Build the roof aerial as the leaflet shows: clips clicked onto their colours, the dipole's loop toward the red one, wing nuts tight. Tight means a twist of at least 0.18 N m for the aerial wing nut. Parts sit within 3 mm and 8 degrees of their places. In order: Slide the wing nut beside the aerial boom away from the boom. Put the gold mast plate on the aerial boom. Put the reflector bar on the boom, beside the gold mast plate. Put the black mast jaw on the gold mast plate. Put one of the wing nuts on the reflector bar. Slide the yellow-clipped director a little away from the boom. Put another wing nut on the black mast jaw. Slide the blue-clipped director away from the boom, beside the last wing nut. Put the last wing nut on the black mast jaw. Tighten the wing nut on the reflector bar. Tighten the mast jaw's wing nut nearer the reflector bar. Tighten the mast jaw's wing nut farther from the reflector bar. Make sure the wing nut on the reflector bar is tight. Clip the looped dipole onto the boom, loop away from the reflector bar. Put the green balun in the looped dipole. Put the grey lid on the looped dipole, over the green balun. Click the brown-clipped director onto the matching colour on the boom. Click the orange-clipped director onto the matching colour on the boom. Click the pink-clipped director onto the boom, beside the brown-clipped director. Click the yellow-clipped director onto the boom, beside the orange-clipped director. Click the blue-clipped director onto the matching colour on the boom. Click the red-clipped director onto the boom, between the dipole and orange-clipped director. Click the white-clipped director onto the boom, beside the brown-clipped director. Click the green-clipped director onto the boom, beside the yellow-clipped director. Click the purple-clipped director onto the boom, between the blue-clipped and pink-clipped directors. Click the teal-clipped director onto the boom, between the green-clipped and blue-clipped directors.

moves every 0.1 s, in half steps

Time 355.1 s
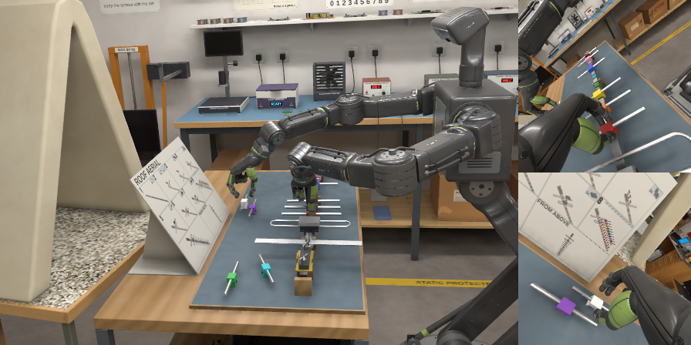C518 R480656673500600500401500512032t514523625i523570625m506570625r490540566l478539559e574598703 L530652617502600501490501400014t515468624i524439625m507438624r490457556l478458551e571598534

R504520501499502502500 L501496498t500501500i500501500m500501500
R504524501 Lt500502500i500498500m500498500
R503518500 L502494501t500504500i500496500m500496500
R503510500 L503482500500500500500t500504500i500496500m500496500
L502468501i500497500m500497500
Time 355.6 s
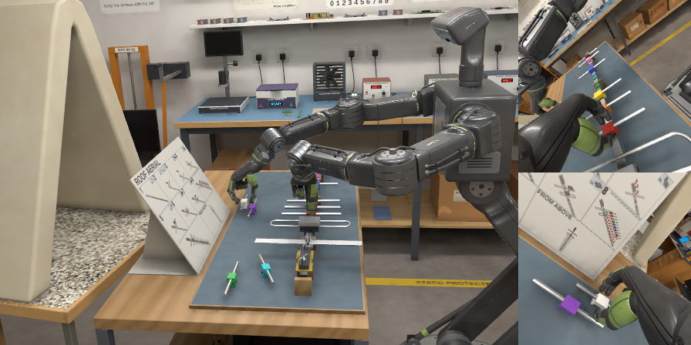C518 R480661672500600499401500513032t514523625i523570625m506570625r490540566l478539559e574601702 L530649616503600501490501400024t515472624i524434626m506433625r490457556l478458551e571598534

L502464501t500502500i500497500m500499500r500502504l500501501
L505468504t500502500l501503503
L503480503r500502507l501502505
Lm500499501l500501503
Ll500500502
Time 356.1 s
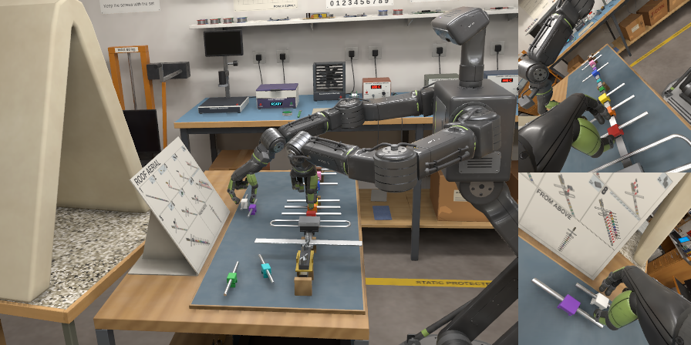C518 R480661672499600499401500513032t514523625i523570625m506570625r490540566l478539559e574601702 L530644616502600501490501400027t515474624i524432625m506432625r490459562l479461556e571596534

L503498503r500500502l500500502
Lr500500502
Lr500500502
Lr500500502l501500502
L504498501
hold
L503498503l500500501
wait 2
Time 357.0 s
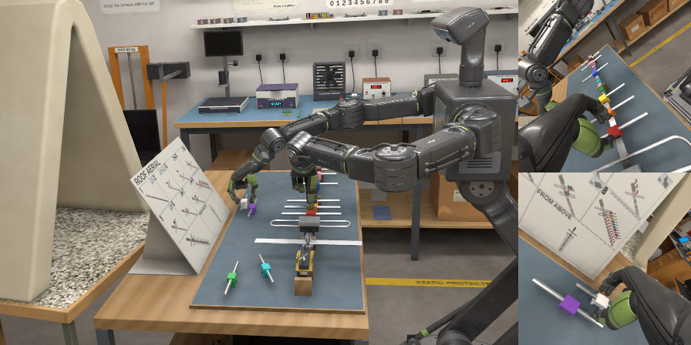C518 R480661672499600499401500513032t514523625i523570625m506570625r490540566l478539559e574601702 L531644617503600501490501401028t515475624i524432625m506431626r490459566l479461560e571596534

Rt501507500i500495500m500496500 Lt500502501i500498500m500498500
hold
Rt500506500i500495500m500496500
Rt500505500i500495500m500496500
Rt500505500i500495500m500496500
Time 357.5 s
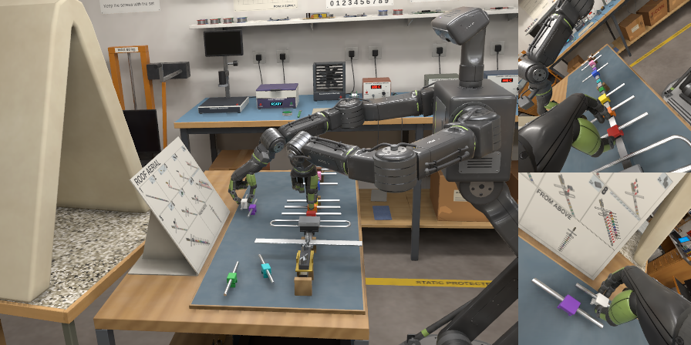C518 R480661672499600499401500513019t515531625i523564626m506565625r490540566l478539559e574601702 L531644617503600501490501400032t514477625i524430626m506429626r490459566l479461560e571596534

Rt500505500i500495500m500496500
Rt500502499i500499499m501500500
Rt501511496i499495498m500496498r500501498
Rt502521492i499490496m499492496r500500497l501500497
Rt503526490i498487496m499488495
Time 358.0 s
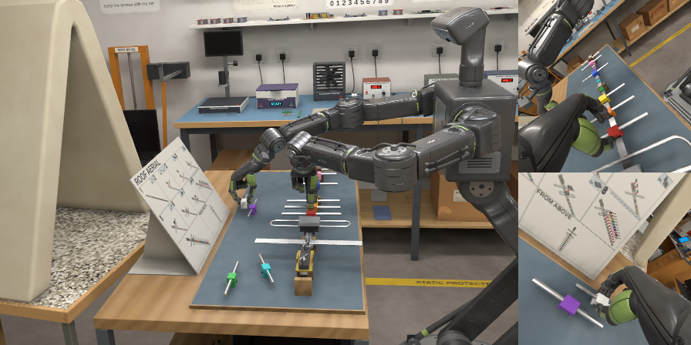C518 R480661672500600499401500513015t515533624i524563625m506564625r490540565l479539559e574601702 L531644617503600501490501400032t514477625i524430626m506429626r490459566l479461560e571596534

R504488501i498486495r500500497 L498494496500498500500
R503474503r500500497l501500498 L491488486500494500500
R508450507502496501500l501500498 L475484465500482500500
R516426512500488500500i498487496r500500497l500500498 L455488442500466500500e522490472
R535418530500474500500l500500498 L440492423499452502500e526486467
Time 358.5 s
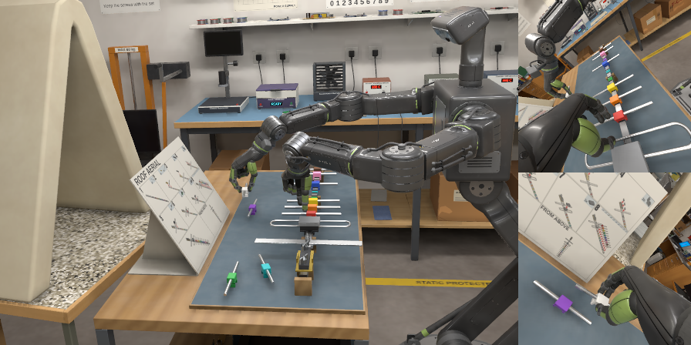C518 R481651673499600500400499509014t515533624i524562625m506563625r491540561l479539555e574596707 L524642609503600501504501400032t514477625i524430626m506429626r490459566l479461560e574594530

R560430553500456500500r499500497l500500498 L430494410499444502500e530490465
R581452571498444499500 L426496406499440502500e524494473
R592466581498440499500r500501498l500501498e569494622 L424494404499440502500e509496487
R596482582498440499500 L426498403499440502500e516498485
R594488580498442499500 L423498403500440503500e507492492
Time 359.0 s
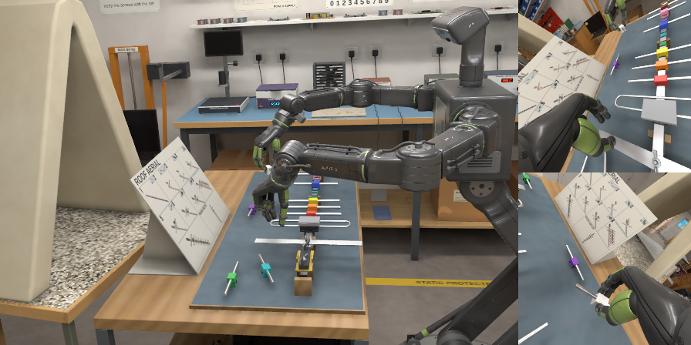C518 R504639694499600500410499457014t515533624i523562625m506563625r491541557l479540552e590592739 L502641580501600503561501421032t514477625i524430626m506429626r490459566l479461560e580592523

R594498580498440499500r499501499l500501499 L424502401499440502500
R593500582498440499500 L424500404497440503500
R595500583498440499500 L424506404496440502500
R596502582498440499500r500502499l500501500 L424514404497440500500
R593504582500442497500 L432530416499446502500
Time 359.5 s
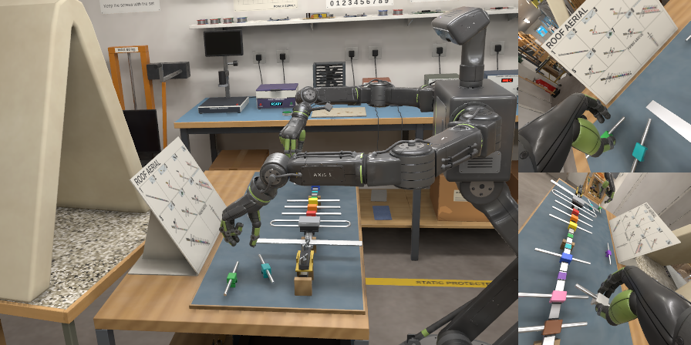C518 R529639716499600500446499416014t515533624i523562625m506563625r490542556l478542551e611597757 L481644554500600503594500466032t514477625i524430626m506429626r490459566l479461560e578592526

R593508582500442497500 L448548435497456503500
R588514575498444499500e542500521 L468552458496470502500
R578522566498452499500 L488544484497486500500
R555528546498468499500 L500528500e491508511
R528532522500482497500 L503512503
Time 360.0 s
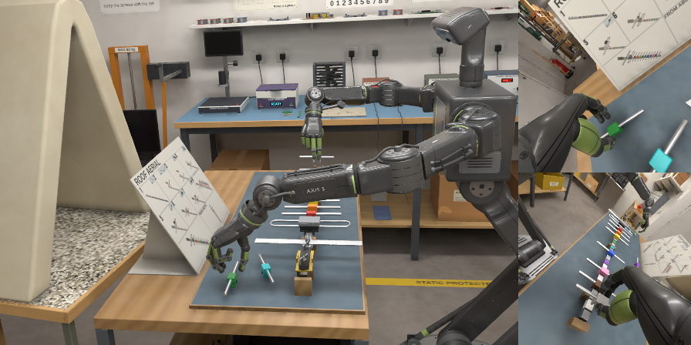C518 R547644732498600499482499402014t515533624i523562625m506563625r490543556l478542551e623598763 L475655546500600502599500484032t514477625i524430626m506429626r490459566l479461560e573596531

R509526508
hold
R501500498500500500500
hold
R503498500
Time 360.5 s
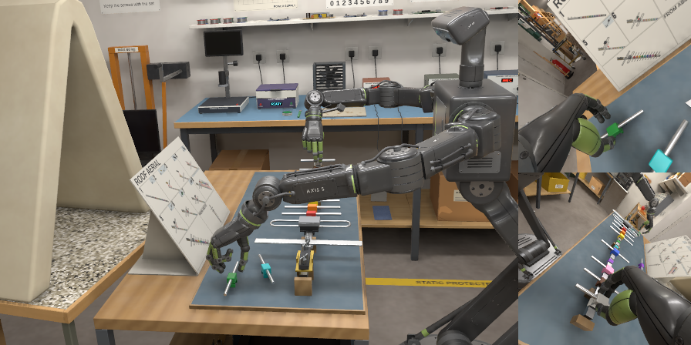C518 R548647732500600500485500401014t515533624i523562625m506563625r490543556l478542551e622599762 L474655546500600501599500483032t514477625i524430626m506429626r490459566l479461560e573596531

hold
hold
R501500498 L501496498
hold
R501498498 L501498498
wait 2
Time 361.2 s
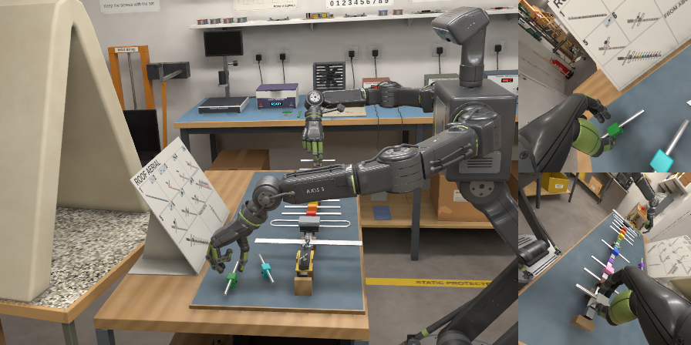C518 R548648732500600500485500401014t515533624i523562625m506563625r490543556l478542551e622599762 L474655546500600501599500483032t514477625i524430626m506429626r490459566l479461560e573596531

hold
R503500500498502499500
R503502500498504496500
R503506500
R503508500
R503508500
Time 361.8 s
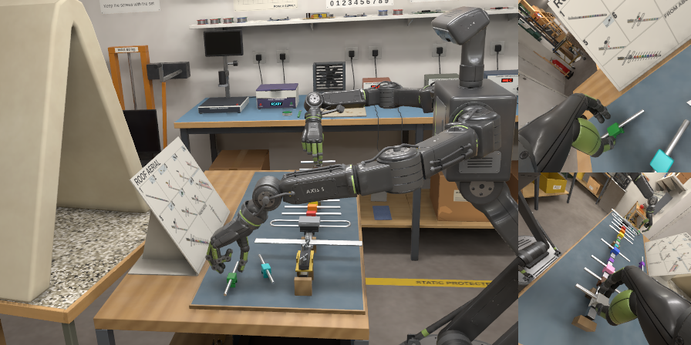C518 R548649732502600499483499401014t515533624i523562625m506563625r490543556l478542551e622600762 L474655546500600501599500483032t514477625i524430626m506429626r490459566l479461560e573596531

R503508500
R503508500
R503508500
R503508500
R501508498
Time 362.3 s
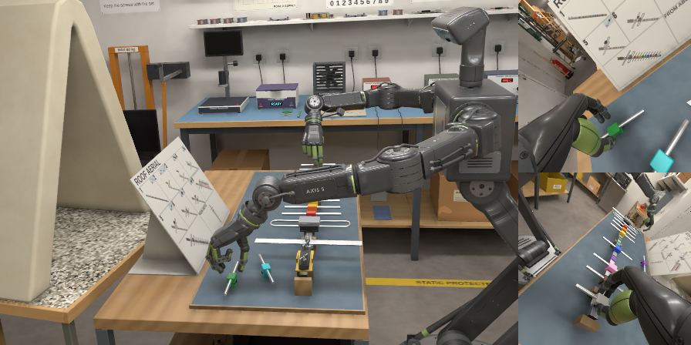C518 R548652732501600499484499401014t515533624i523562625m506563625r490543556l478542551e622601762 L474655546500600501599500483032t514477625i524430626m506429626r490459566l479461560e573596531

R501510498
R503514500
R503518500 L502498501
R503520500
R503524500
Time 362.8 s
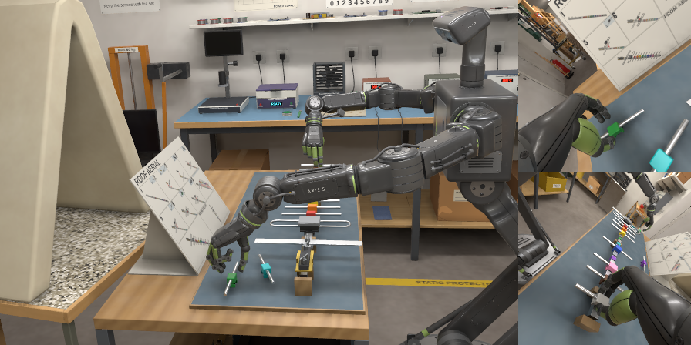C518 R548653732501600499483499401014t515533624i523562625m506562624r490543556l478542551e622601762 L475655546500600501599501483032t514477625i524430626m506429626r490459566l479461560e573596531

R503528500
R502498501500500500500
hold
hold
hold
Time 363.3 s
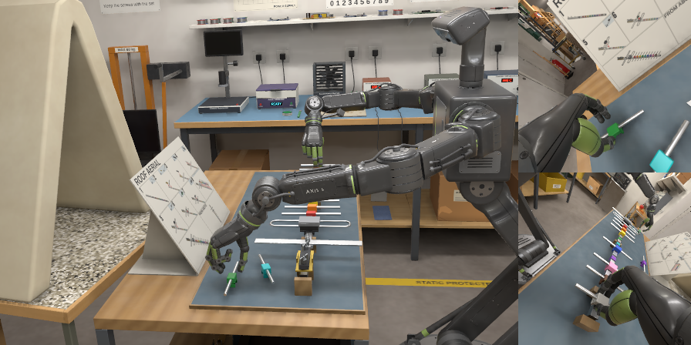C518 R548653732501600498484499401014t515533624i523562625m506562624r490543556l478542551e622601762 L474656546500600501599500483032t514477625i524430626m506429626r490459566l479461560e573596531

R503500500
hold
R503500500501500498500
hold
R503498500
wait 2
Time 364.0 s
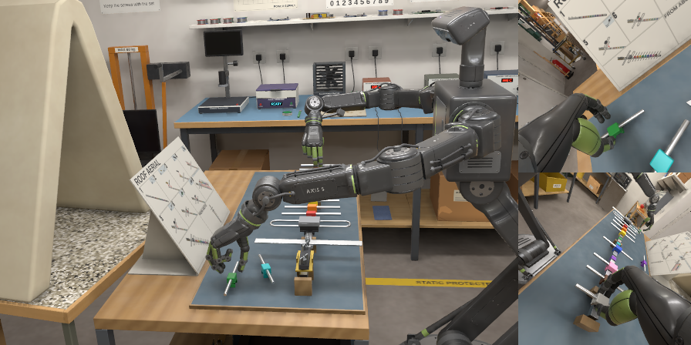C518 R548652732501600499483499401014t515533624i523562625m506562624r490543556l478542551e622601762 L474655546500600501599500483032t514477625i524430626m506429626r490459566l479461560e573596531

hold
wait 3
R504496501t502517494i499492497m499493497 L503508503
Rt500504499i500498499m500498499 L506518505500498500500
R503496500t500498500i500501500m500501500 L505524504
R503492500t500496500i500503500m500503500 L504520501
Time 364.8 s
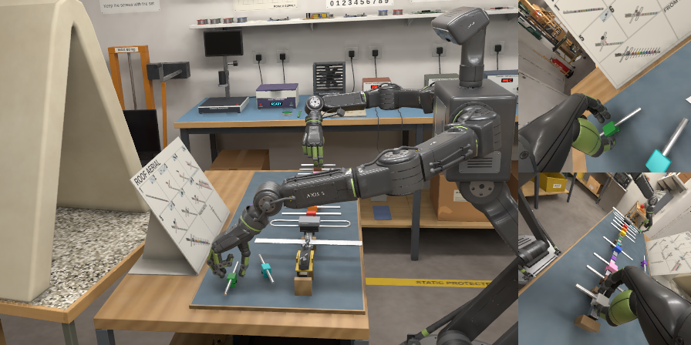C518 R548652732501600499483499401018t515531624i523563625m506564624r490543556l478542551e622601762 L475660546500600501599500484032t514477625i524430626m506429626r490459566l479461560e573598531

R503482500t500494500i500505500m500505500r500500501l500500501 L503512500
R502470501t500494500i500505500m500506500r500498504l501498503
R500466500t500497500i500503500m500503501r500499503l500499503
R501468498m500500501r500498506l501498505
R501480498r500500504l500499503
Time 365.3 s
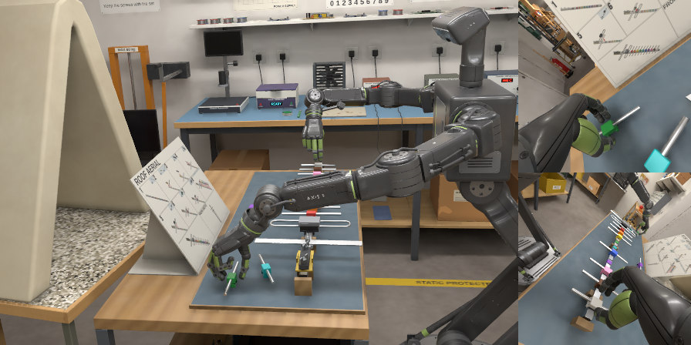C518 R548646732501600499483499401028t515525624i523568625m506569625r490541560l478540554e622599762 L475661546500600501599500484032t514477625i524430626m506429626r490459566l479461560e573599532

R503492500r500500504
Rr500500502l500500502
Rr500500502
Rr500500502 Lt501493500i500506500m500506500
Rr500500502l501500502
Rr500499501 Lt500493500i499506500m500506500
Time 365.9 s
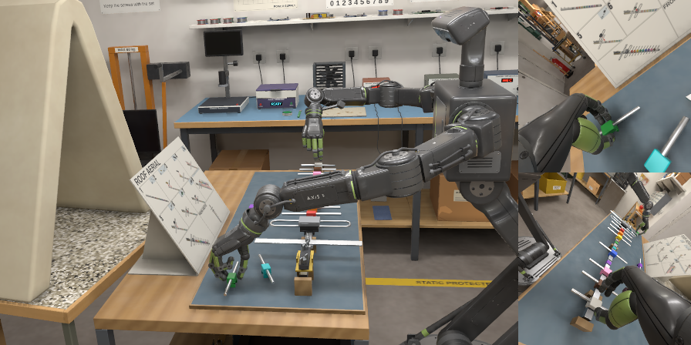C518 R548645732501600499483499401028t515525624i523568625m506568625r490541566l479539559e622599762 L475661546500600501599500484021t515471625i524435626m506435626r490459566l479461560e573599532

Lt500494500i499506500m500506500
Lt500495500i500506500m500506500
Lt500498499i500502499m500502499
Lt501488496i499505498m500505497r500500498l500500499
Lt502478492i498508497m499509495r500500497l500500497
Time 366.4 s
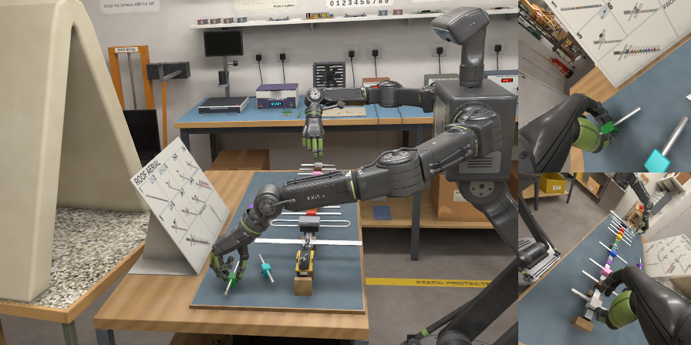C518 R548645732501600499483499401028t515525624i523568625m506568625r490540566l479539560e622599762 L475661546500600501599500484016t515469625i524438625m507438626r490459565l479461559e573599532

L502494501t503472489i498512496m499512494l501500497
L502480501t503474490r500500497
L505460504i498513495r500500497l501499497
L511432512502508501500
L520416528502518501500m499512495r500500497
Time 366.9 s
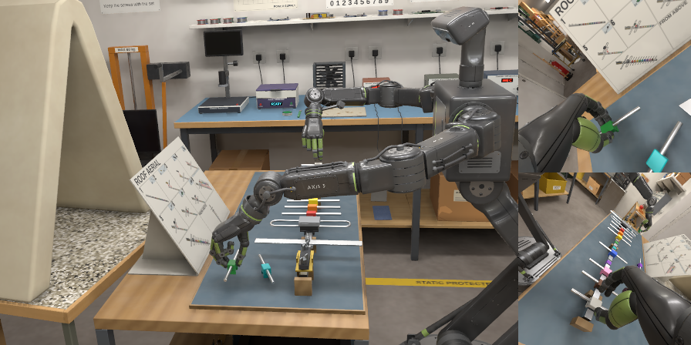C518 R548645732501600499483499401028t515525624i523568625m506568625r490540566l479539560e622599762 L475653548500600502598501482014t515467624i523438625m506438625r490460561l479460555e574595530

L536422559500528500500r500500497l500500498e514466481
L551440587500538500500e515474483
L561462604500544500500r500499497l500500498e509486489
L564478609500546500500e505494494
L564490612500546500500e499500502
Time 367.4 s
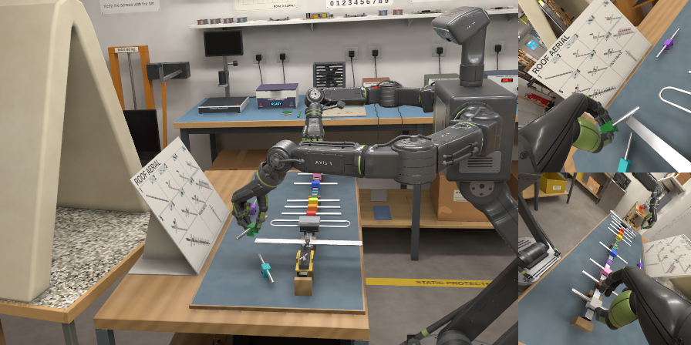C518 R548645732501600499483499401028t515525624i523568625m506568625r490540566l479539560e622599762 L490639574499600501584501445014t515467624i523438625m506438625r490459557l479460552e578589525

L565494611501546498500t502475490r499499499l500499499e493502508
L567498612501546498500e488502514
L565498613501544498500
L564498612500544500500r500499499l500499499
L565498611501546498500
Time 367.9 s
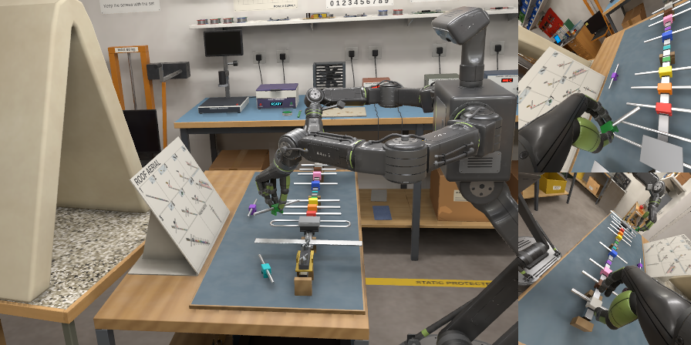C518 R548645732501600499483499401028t515525624i523568625m506568625r490540566l479539560e622599762 L507638604499600501554501416014t515467624i523438625m506438625r490458556l478459551e574590529

L565500611501546498500e467504540
L565500611501544498500e463500548
L564498609500544500500e464504556
L565500608500544500500e462508565
L567504609501544498500e462510573
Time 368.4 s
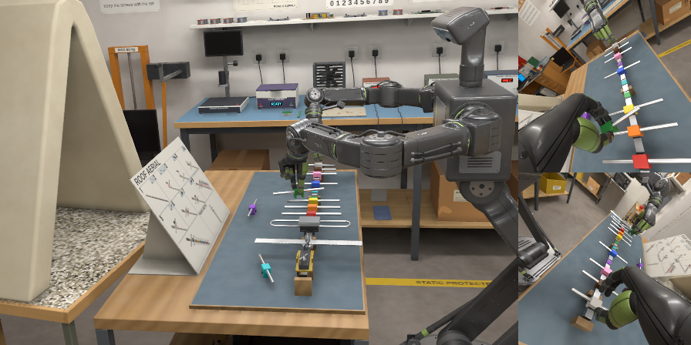C518 R548645732501600499483499401028t515525624i523568625m506568625r490540566l479539560e622599762 L523639632500600500518500402014t515467624i523438625m506438625r490457556l478458550e565591543

L564506606503544500500e464512580
L557514596502538501500e471512576
L548524579500530500500
L528530546500518500500
L512528516503510500500
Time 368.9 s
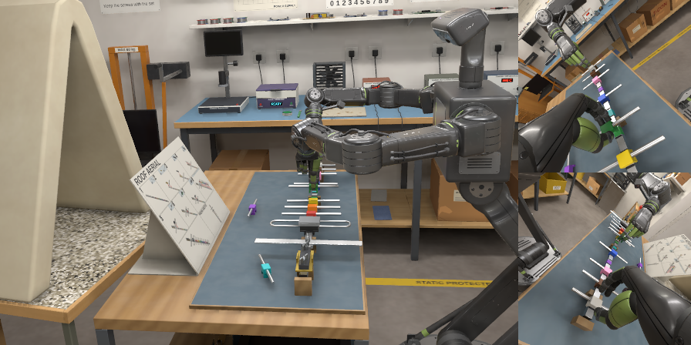C518 R548645733501600499483499401028t515525624i523568625m506568625r490540566l479539560e622599762 L536644656500600500487500401014t515467624i523438625m506438625r490457556l478458550e558595561

L504518498
hold
hold
hold
hold
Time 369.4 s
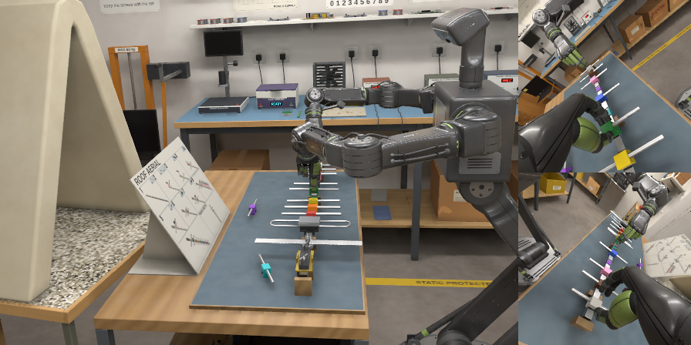C518 R548645732501600499483499401028t515525624i523568625m506568625r490540566l479539560e622599762 L537647656500600501485501401014t515467624i523438625m506438625r490457556l478458550e558597561

L501500498
L501502496
L501506496499502502500
L503508497
L503508500500500500500
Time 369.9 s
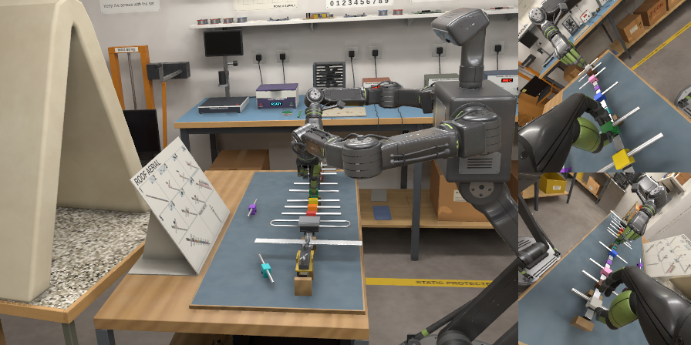C518 R548645732501600499483499401028t515525624i523568625m506568625r490540566l479539560e622599762 L537649656500600501484501401014t515467624i523438625m506438625r490457556l478458550e558597561

L501508498
L503508497
L503508497
L501508498
L501508498
